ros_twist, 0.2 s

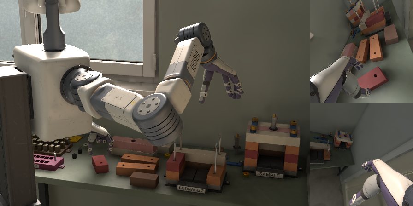R 419 -381 491, 0 0 -100, 100 0 0, 96, tips 15 -12 123, 21 106 124, 4 106 125, -13 107 122, -28 104 102. L 334 299 81, 0 0 -100, -97 24 0, 67, tips 15 -6 124, 24 -88 126, 6 -88 125, -10 -40 66, -21 -40 59. Base. Camera -459 -1431 896, 50 81 -30, 85 -53 0

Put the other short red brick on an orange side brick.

right_twist: {linear: {x: 0.000, y: 0.000, z: 0.000}, angular: {x: 0.00, y: 0.00, z: 0.00}}
right_gripper: {position: 0.096}
right_thumb: {thumb_x: 0.000, thumb_y: 0.000, thumb_z: 0.000}
right_index: {index_x: 0.000, index_y: 0.000, index_z: 0.000}
right_middle: {middle_x: 0.000, middle_y: 0.000, middle_z: 0.000}
right_ring: {ring_x: 0.000, ring_y: 0.000, ring_z: 0.000}
right_little: {little_x: 0.000, little_y: 0.000, little_z: 0.000}
left_twist: {linear: {x: -0.014, y: 0.011, z: -0.036}, angular: {x: -0.02, y: 0.00, z: 0.06}}
left_gripper: {position: 0.066}
left_thumb: {thumb_x: 0.000, thumb_y: 0.000, thumb_z: 0.000}
left_index: {index_x: 0.000, index_y: 0.000, index_z: 0.000}
left_middle: {middle_x: 0.000, middle_y: 0.000, middle_z: 0.000}
left_ring: {ring_x: 0.000, ring_y: 0.000, ring_z: 0.000}
left_little: {little_x: 0.000, little_y: 0.000, little_z: 0.000}
cmd_vel: {linear: {x: 0.000, y: 0.000}, angular: {z: 0.00}}
